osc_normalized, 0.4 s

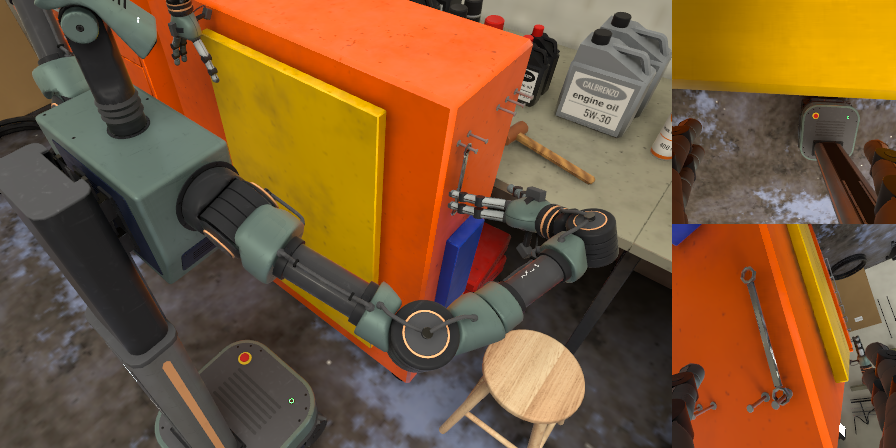R 486 -453 1167, 29 88 -37, -89 39 23, 126, tips 0 -75 146, 12 74 147, -12 74 147. L 411 361 1187, 0 0 -100, 0 -100 0, 126, tips 0 75 145, 12 -74 147, -12 -74 147. Camera -198 -701 1844, 48 46 -74, 66 -75 -4

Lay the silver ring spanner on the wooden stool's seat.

[0.127, 0.013, -0.164, 0.114, -0.186, 0.077, -0.68, 0.000, 0.082, -0.002, 0.000, -0.087, -0.002, 0.000, -0.087, -0.002, -0.135, -0.034, 0.001, 0.000, 0.000, 0.000, -1.00, 0.000, 0.000, 0.000, 0.000, 0.000, 0.000, 0.000, 0.000, 0.000]
